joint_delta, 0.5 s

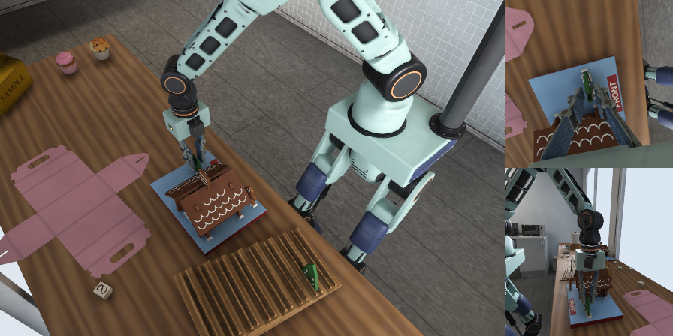R joints 21 36 -17 106 15 40 44, 427 -267 898, -1 0 -100, -100 0 1, 21. Torso joints 381. Base. Camera 727 341 1690, -40 -48 -78, -77 63 0

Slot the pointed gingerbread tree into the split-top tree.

R495484494499494516504500 B500500500
